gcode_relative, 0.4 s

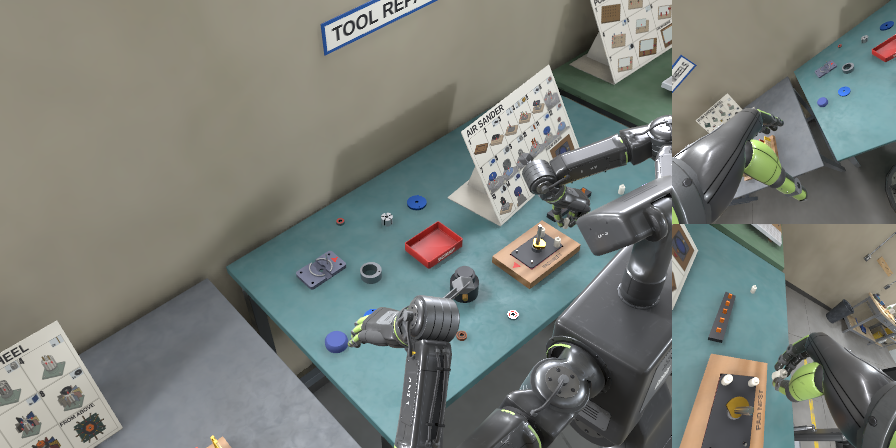R 351 -383 991, 0 0 -100, -50 -87 0, 7, tips 16 35 125, 24 59 125, 6 57 126, -11 43 56, -22 42 51. L 291 341 1248, 0 0 -100, -100 0 0, 96, tips 15 12 123, 21 -106 124, 4 -106 125, -13 -107 122, -28 -104 102. Base. Camera -218 854 2266, 55 -46 -69, -71 -70 -10

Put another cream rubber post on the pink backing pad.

T1 G91 G1 X41.0 Y51.0 Z38.2 A0.2 B-0.2 C-16.6 S0.0
T2 G91 G1 X0.1 Y0.4 Z-0.1
